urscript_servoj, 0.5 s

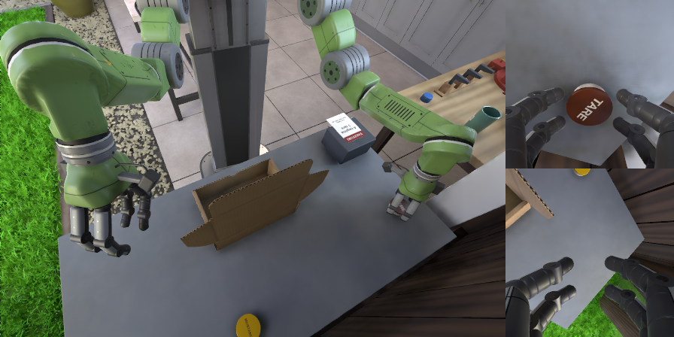R joints 18 -21 73 77 132 132 144, 521 -339 1059, 40 -13 -91, 78 -47 41, 34, tips 18 -25 147, 18 25 147, -18 25 147, -18 -25 147. L joints 14 10 27 61 143 107 76, 572 332 829, 14 10 -99, -55 83 0, 57, tips 18 37 146, 18 -36 146, -18 -36 146, -18 36 146. Torso joints 765. Base. Camera 695 -179 1449, -50 18 -85, 31 95 2
servoj([0.3151, -0.3605, 1.2810, 1.3427, 2.3011, 2.3036, 2.5081]) # right
rq_move(186) # right
set_thumb([0.018, -0.025, 0.147]) # right
set_index([0.018, 0.025, 0.147]) # right
set_middle([-0.018, 0.025, 0.147]) # right
set_ring([-0.018, -0.025, 0.147]) # right
servoj([0.2384, 0.1776, 0.4650, 1.0612, 2.4883, 1.8670, 1.3200]) # left
rq_move(140) # left
set_thumb([0.018, 0.037, 0.146]) # left
set_index([0.018, -0.036, 0.146]) # left
set_middle([-0.018, -0.036, 0.146]) # left
set_ring([-0.018, 0.036, 0.146]) # left
set_torso([0.765])
set_base([0.000, 0.000, 0.0000])

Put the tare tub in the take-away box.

rq_move(185) # right
set_thumb([0.018, -0.026, 0.147]) # right
servoj([0.2380, 0.1838, 0.4408, 1.0515, 2.5091, 1.8244, 1.3422]) # left
rq_move(155) # left
set_thumb([0.018, 0.031, 0.146]) # left
set_index([0.018, -0.031, 0.146]) # left
set_middle([-0.018, -0.031, 0.146]) # left
set_ring([-0.018, 0.031, 0.146]) # left
